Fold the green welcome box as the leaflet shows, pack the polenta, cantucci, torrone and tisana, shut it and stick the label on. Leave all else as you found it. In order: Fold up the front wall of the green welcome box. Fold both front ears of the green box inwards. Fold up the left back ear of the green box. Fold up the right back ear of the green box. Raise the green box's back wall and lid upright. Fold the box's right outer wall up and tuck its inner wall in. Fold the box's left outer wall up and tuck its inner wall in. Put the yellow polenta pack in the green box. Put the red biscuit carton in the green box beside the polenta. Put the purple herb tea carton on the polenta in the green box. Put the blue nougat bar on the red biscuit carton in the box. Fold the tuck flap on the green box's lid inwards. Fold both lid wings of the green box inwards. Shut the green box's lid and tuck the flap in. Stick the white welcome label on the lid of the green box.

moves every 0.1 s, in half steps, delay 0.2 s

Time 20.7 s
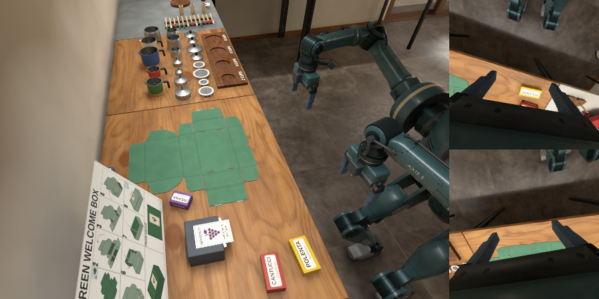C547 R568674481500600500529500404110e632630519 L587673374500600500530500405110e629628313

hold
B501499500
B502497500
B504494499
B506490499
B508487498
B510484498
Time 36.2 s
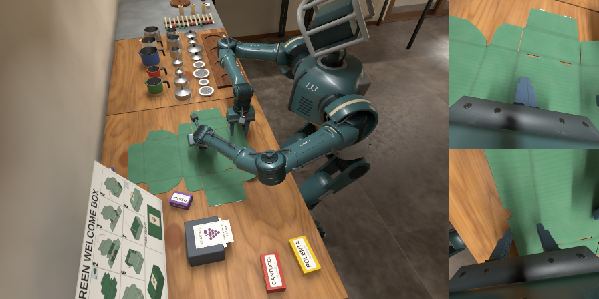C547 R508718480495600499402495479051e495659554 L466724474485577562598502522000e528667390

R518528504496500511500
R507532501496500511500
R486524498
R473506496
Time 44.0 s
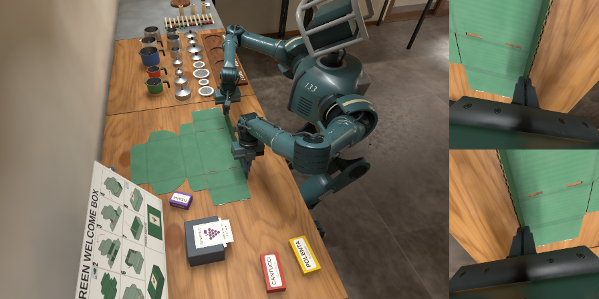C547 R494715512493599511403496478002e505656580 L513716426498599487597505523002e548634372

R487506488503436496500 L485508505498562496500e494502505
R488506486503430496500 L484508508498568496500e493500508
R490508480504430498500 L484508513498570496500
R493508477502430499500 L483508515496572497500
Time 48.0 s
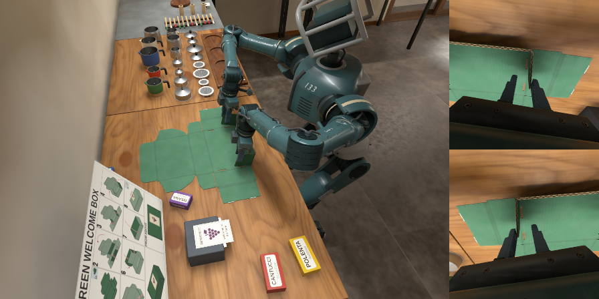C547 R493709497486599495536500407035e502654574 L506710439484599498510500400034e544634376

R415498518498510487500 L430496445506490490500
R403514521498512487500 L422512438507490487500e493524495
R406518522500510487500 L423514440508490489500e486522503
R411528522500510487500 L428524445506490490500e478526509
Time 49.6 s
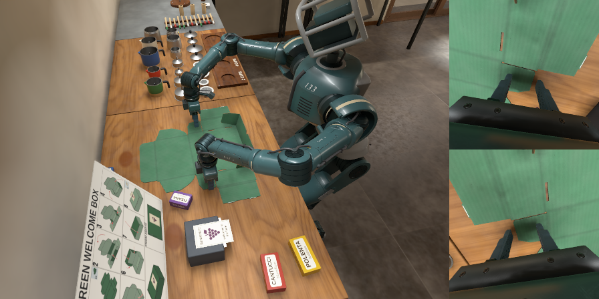C547 R459723504502600493523493403050e500661569 L478723417498600507523507403050e540648374

R504504487 L496506513
R504504482 L496506518
R504504482 L495502521
R504494485 L496494518
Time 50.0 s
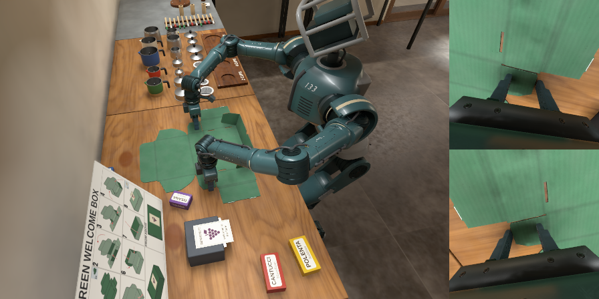C547 R459725502501600494522494403050e499662568 L478725419498600506523506403051e539648376

R503482483 L496482520
R504474482 L497472521
R507470479 L497470521
R508474476 L496474524
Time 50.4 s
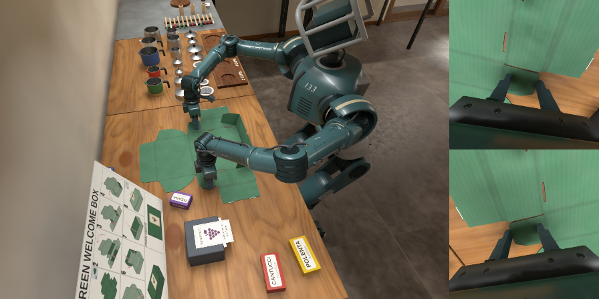C547 R459723502501600496522495403052e499662567 L477723419498600504524505403053e538648377

R508478476 L496478524
R507488479 L497486521
hold
R505504484
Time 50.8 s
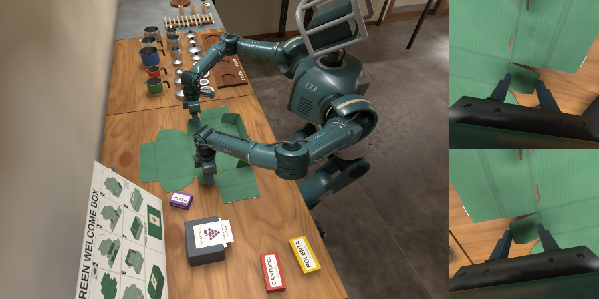C547 R460717501501600496522496402052e498659566 L477718421498600504524505403052e538645377

hold
R504504487
R503502496492498497500 L501506506
R501498506489498496500 L503508496510502502500
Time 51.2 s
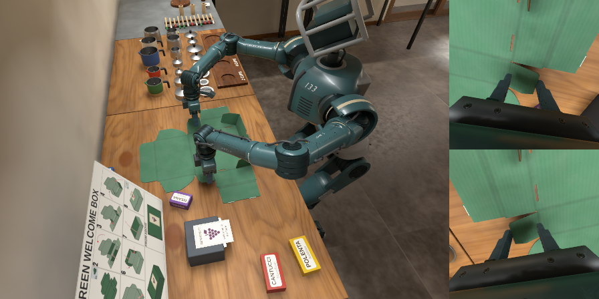C547 R460717500501600496522496402052e498659566 L477717421498600504524505403052e538645378

R498494514490498498500 L504508487510500502500
R497490513492500497500 L506504481507500501500
R504490478489500496500 L504506487505500502500
R514496435485500496500 L502512495
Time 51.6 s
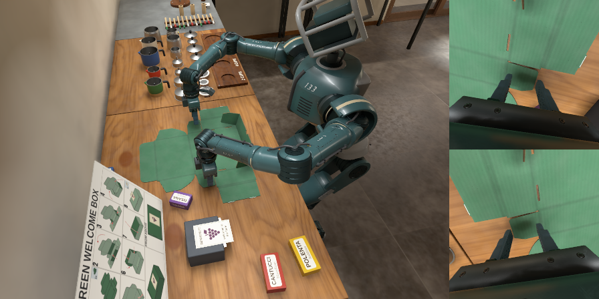C547 R459716502502600491523491403050e500659569 L478719419497600509523509403050e540646375

R521510411483500497500 L499516498503500501500
R521522411483500497500e486514462 L499516498503500501500
R516534434487500496500 L499514498503500501500e500502500
R510536462490500498500 L500514500
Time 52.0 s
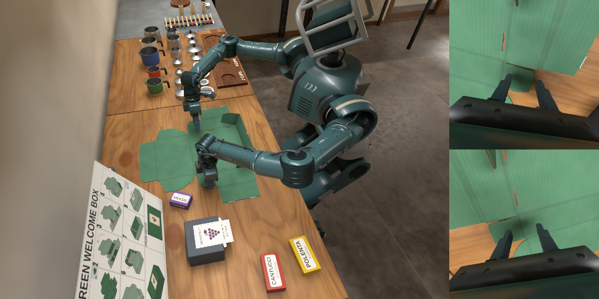C547 R463716489505598480522480405050e498661565 L478721418497599511523512403050e542648373

R504536485 L500512500503500501500
R501534497 L501514502
R500524500 L498508505
R500524500 L494506514
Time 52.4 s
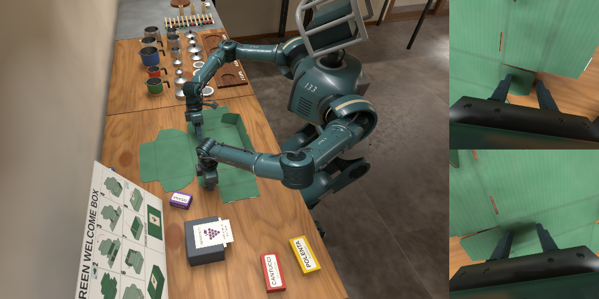C547 R464723481506597475522474406050e497664560 L478724418496599513523514404050e542649373

L493502517
L494500519502500499500
L494484519507500501500
L493466526513500503500
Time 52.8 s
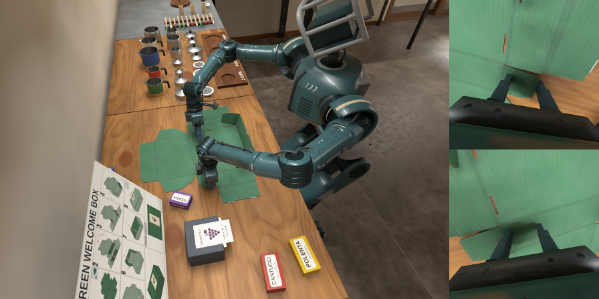C547 R464723481505597476522475406049e497665560 L478725420496599513523513404051e540650374

L490458534518502504500
L490460543522502504500
L488466557525502505500
L486472561522500504500e496500504
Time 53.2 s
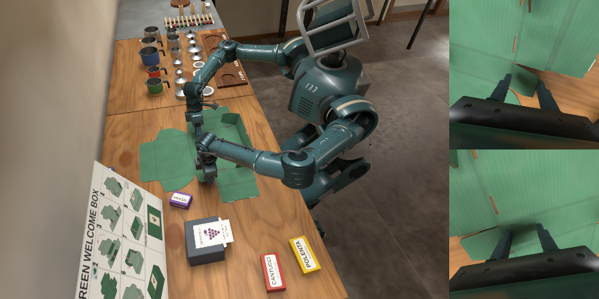C547 R464723482505597476522476405050e497664560 L477717423494598520523521405051e542649373

L484482562514500502500e481494521
L482494563
L483510560
L485524555503500501500
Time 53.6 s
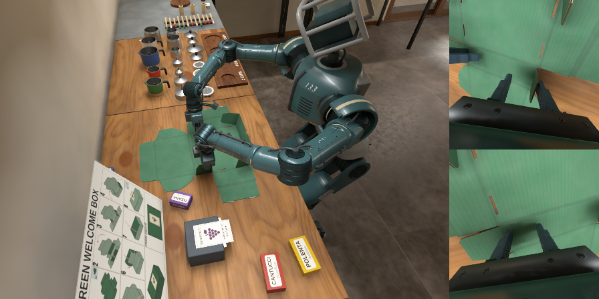C547 R464723482505597476522476405049e497664560 L474712436492594532522533408050e540648375

L488536544510500502500
L489540532515500504500
L495528516
L498508501500500500500
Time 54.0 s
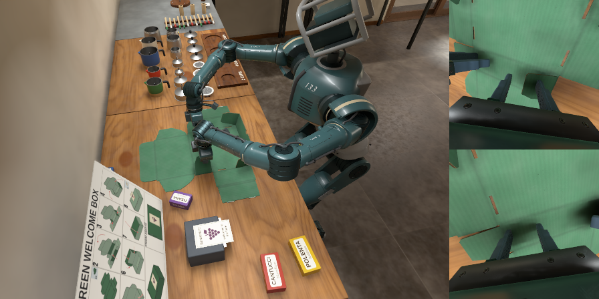C547 R464723482505597476522476405050e497664560 L471717447491593536521538410050e534651381

L504476476482500496500
L509456451462500490500e496434522
L515476428446498487500
L517512418444498486500
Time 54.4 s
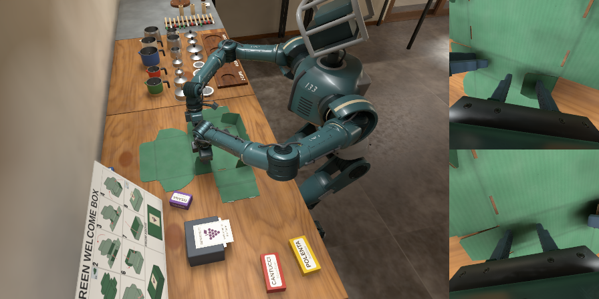C547 R464723482505597476522476405050e497664560 L472716445492595530522531407050e534652382

L510544435460500491500
L503558465478500496500
L501542488
hold
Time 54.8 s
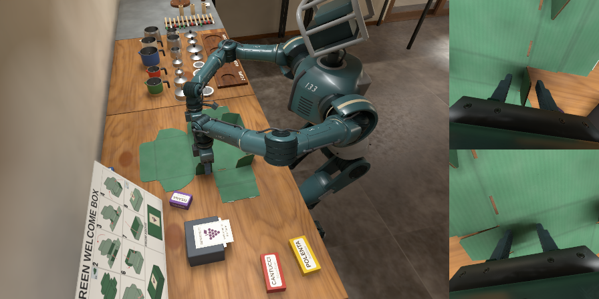C547 R464723482505597476522476405050e497664560 L475719431500600497523497403050e532643387

L499502498
hold
R500518500499498498500
R497494513509500500500 L496506502
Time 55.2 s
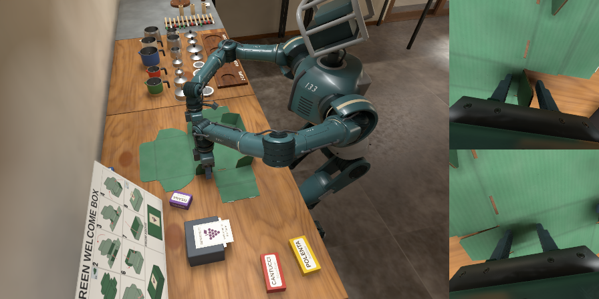C547 R464723482505597476522476405049e497664560 L476723430500600495523495403050e531645388

R492470533520500504500 L496512502
R484468566515500504500 L499514503
R479486591 L501512502
R479506591 L499512503e496500506
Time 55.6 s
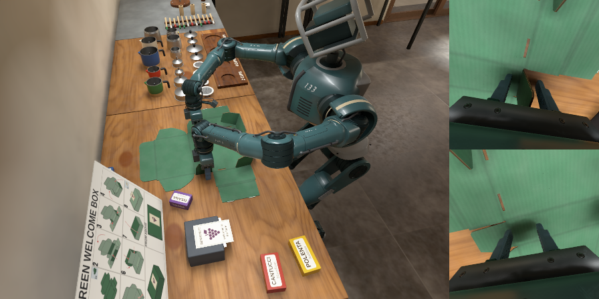C547 R463719486504599486522485404050e496661559 L475724430500600495523495403050e530646388

R483514573 L499516503
R490526543 L499522503
R495536516 L499526503
R500526496
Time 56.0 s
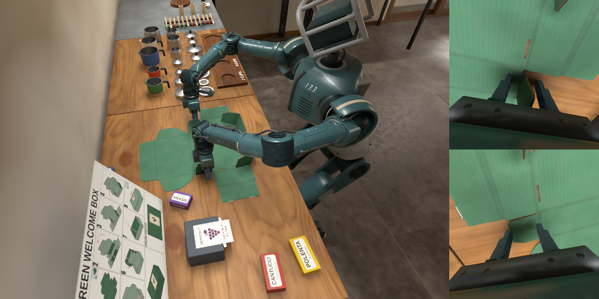C547 R459720502504599486522486404050e500661571 L475725430500600495524495403049e530646388

R501510484
R502504481
R501500479 L499526503
R503486474493498499500
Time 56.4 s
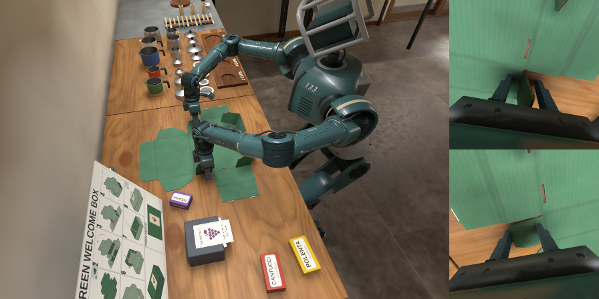C547 R459724503503599487522486403051e501663571 L475725430500600496524496403048e530646388

R504468469486498498500
R506458459479498495500
R509460451477498494507
R513466436472498494500
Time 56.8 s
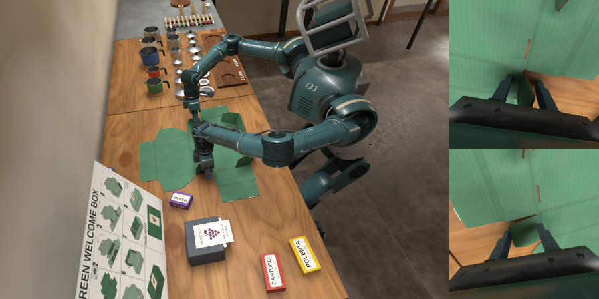C547 R460719502504599483521483404053e501662571 L475725430500600496524496403048e530646388

R512474438477500494510
R512482438
R512494438495500498491
R512510438
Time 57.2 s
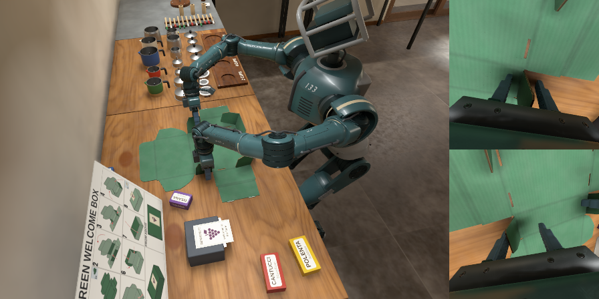C547 R463712489508594468521467408060e500662570 L475725430500600496524496403048e530646388

R510524444
R509536455493500499500
R506542468485500496500
R501530484e501514502
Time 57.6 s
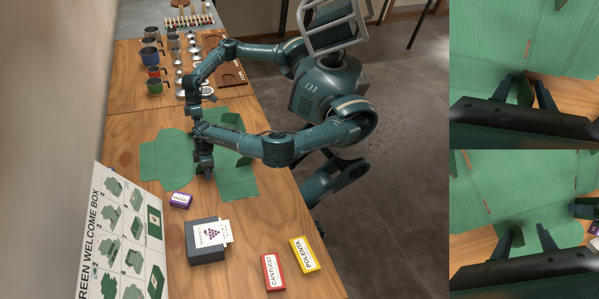C547 R465714477508594466521465409050e497664561 L475725430500600496524496403048e530646388

R498508496497500499500e499498498 L499520503
R494482510513500503500e497476495 L499488503
R492468524525500505500 L499448503e504468504
R489466537533498504500e494460479 L501408502e512450501
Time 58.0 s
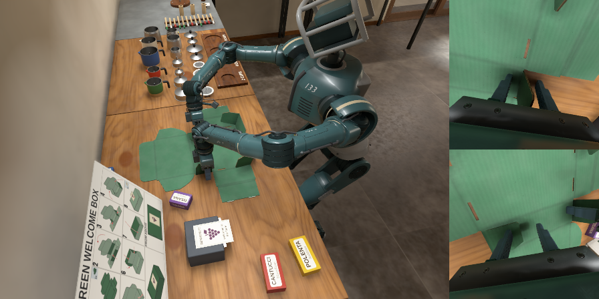C547 R466718474509592462520461410050e497667561 L475725430500600496523496403050e530646388

R487472545533498499500e494468474 L507396501497500504500e518444496
R484496544535498489500 L532428506497502517500e539448471
R481504538536498482500 L560452513495502534500
R484508535530496476500 L581476515493500544500
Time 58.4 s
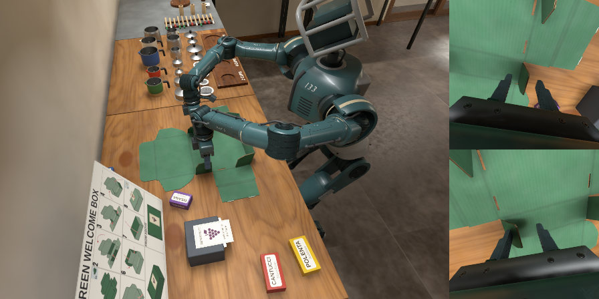C547 R463712483509598484522483404050e496659557 L476707431498600495523495403050e533638388

R486506534524498472500 L589492516495500547500
R491506527518498473500 L582498517496502542500
R496502518511500477500 L568498515497502535500
R498502510504500487500 L538500510499502521500
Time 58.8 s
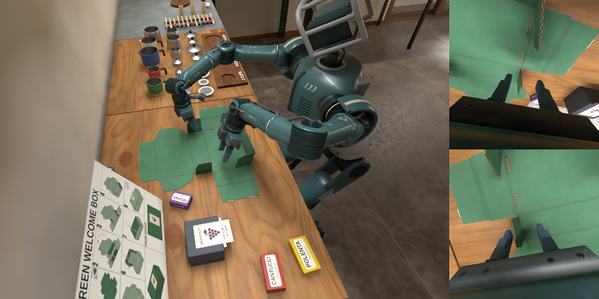C547 R460713489525597504522498403050e494658545 L491702434469595490524498403050e545628378

L513500504
R500502500500500500500
L500502500
R500500500500500500460 L500502500499500498540
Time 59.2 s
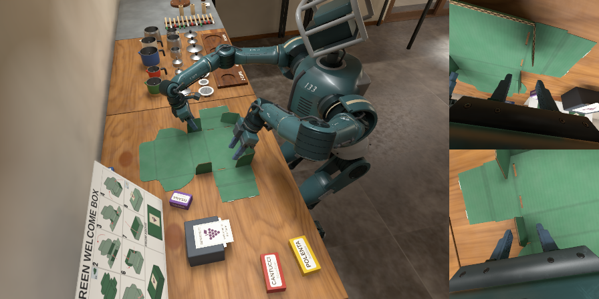C547 R459714492535593508523500403050e494659539 L500701436453588490523501403050e549625376

R499500503500500500460 L500502500500500500540
R497500504500500500460 L500500500500500500540
R496500502500500500461 L500500500500500500540
L500500500500500500540
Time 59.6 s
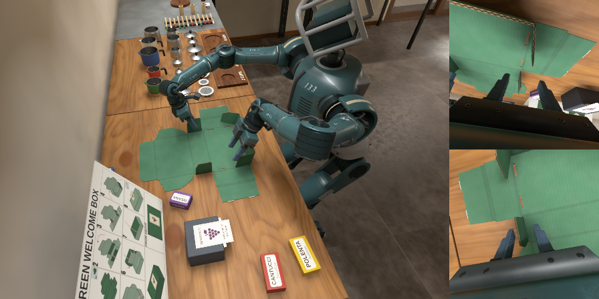C547 R459714492535593508523500403035e494659539 L500702436453588490523501403063e549625376

L500502500500500500533
R502500499499500503500
R505500502497500513500
R510498502495500525500
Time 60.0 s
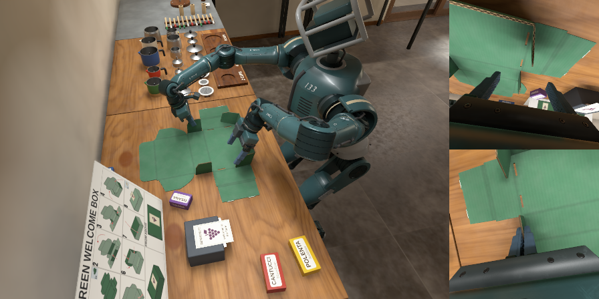C547 R459714492535593508523500403003e494659538 L500702436454588490523500403099e549625376

R513498503492500533500
R513498504491500536500
R513500504491500536500 L498500501
R516500505491498536500
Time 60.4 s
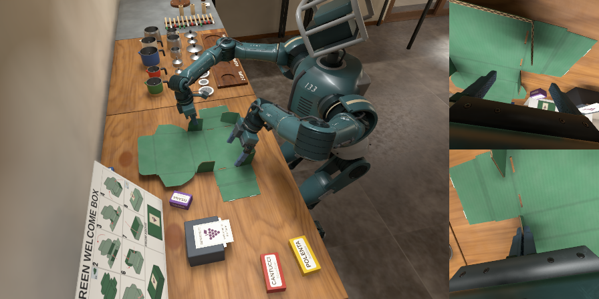C547 R461712492517598504522500403002e495656549 L500702436454588490523500403110e549625376

R516502505491498536500
R518502504491500536500
R518504504493500535500
R518506504493500535500 L499500503500498500500
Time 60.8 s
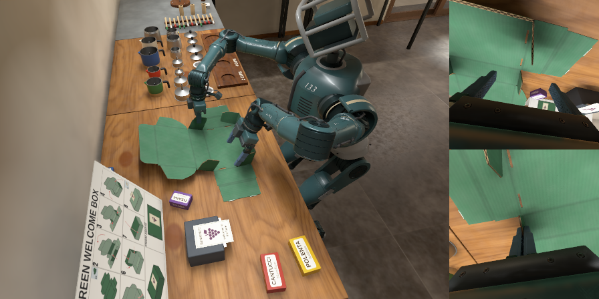C547 R465711493491600498523500403002e498654562 L500702436454588490523500403110e549625376

R518508504494498528500
R521512505495498521500
R530520505e507498514
R538528508e504504509 Le501492506
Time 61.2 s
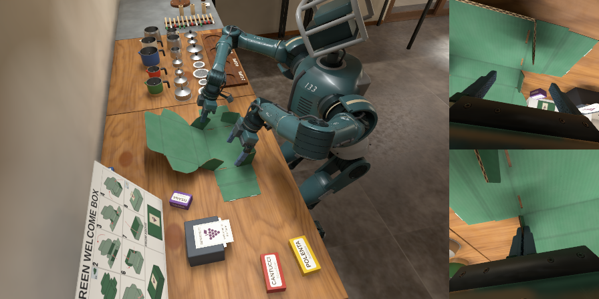C547 R469711494468594492523500403002e501653571 L500702437454588489524501403110e549625377

R538540510e503512510
R539554512
R539568512
R532574511
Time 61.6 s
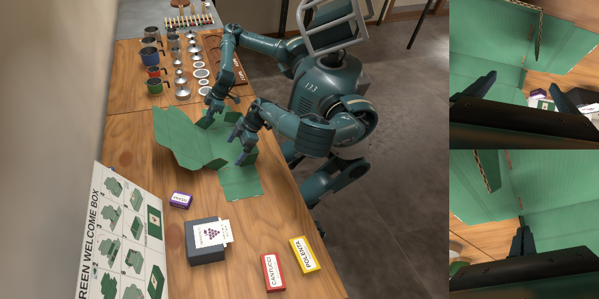C547 R474712495461591490522499403003e502652574 L500701437453588489523501403110e549624377

R525578510 L496502500499500498500
R517574507
R507560505
L496502500
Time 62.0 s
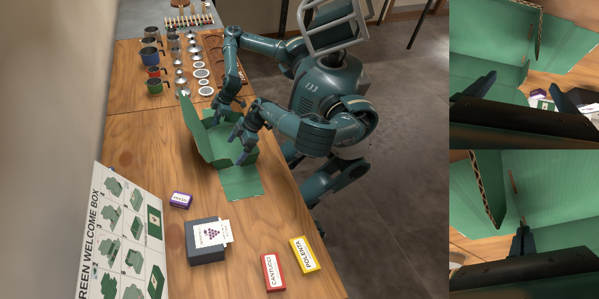C547 R480718497462592491522499403003e503656575 L500701437454588489523500403110e549624378

hold
hold
hold
hold
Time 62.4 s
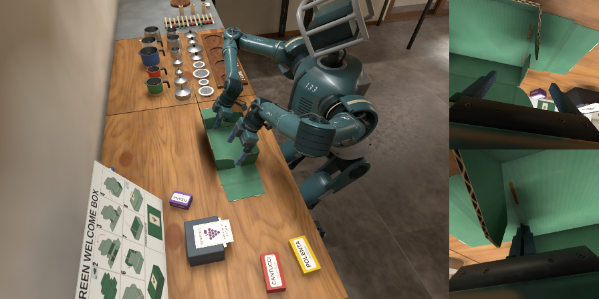C547 R481722497462592490523499403003e503658575 L500701437454588489523500403110e549624378

L496502500
L494504501
hold
hold
L497502499
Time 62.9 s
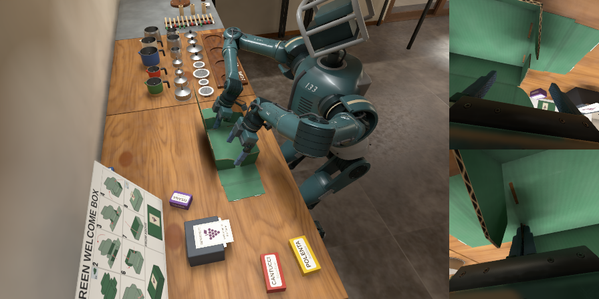C547 R482722497463592491523499403002e503658575 L500702437454588489523500403110e548624378

hold
L500520500499500503460
L508550503497498508460
L513572504496496511460
L513576504497496513460
L506564504498498510460
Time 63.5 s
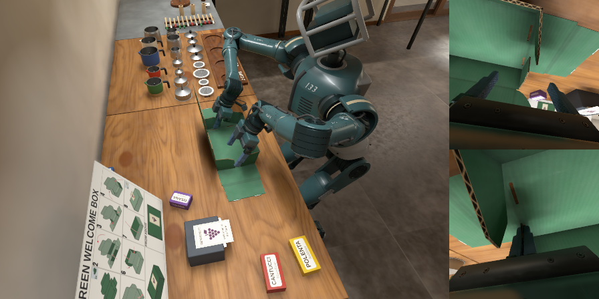C547 R482722497463592491523499403002e503658575 L500705437452587488524500403103e546627379

L494544501500500504460e478524513
L484530499501500502460
L481524498500500500460
L481524498500500500460
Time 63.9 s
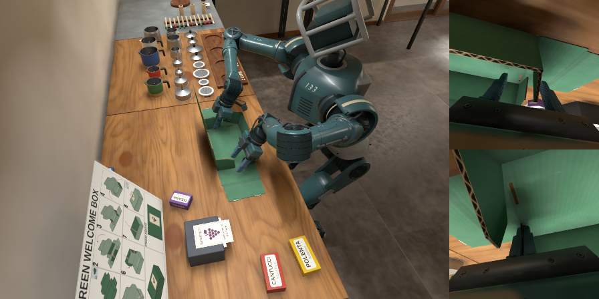C547 R482722497463592491523499403002e503658575 L502720438446583486526500403062e538634382

L483528497499500498460
L487528497499500498465
hold
hold
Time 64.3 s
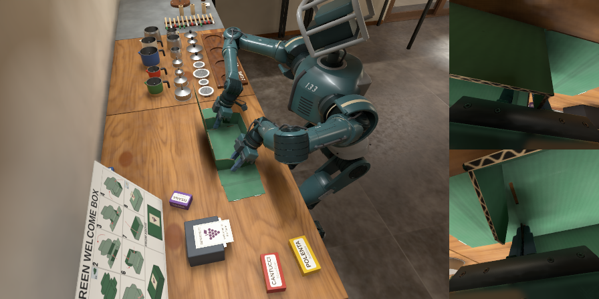C547 R482722497463592490523499403002e503658575 L498723437446583486526500403027e537636383

hold
L504516498500502504500
hold
hold
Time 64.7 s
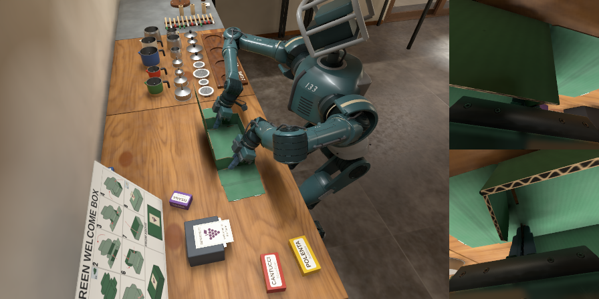C547 R482723497463592490523499403002e503658575 L497724437447584485527500404003e537637383

R496520502503500492511
R496514502
R496500500502498495500
R498490496
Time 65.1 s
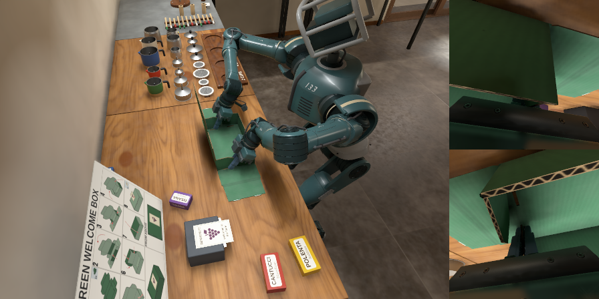C547 R482724497464593491523499403009e503658575 L497724437447584486526500404003e537637383

R499486498502498499500
R499486498
R499490498
hold
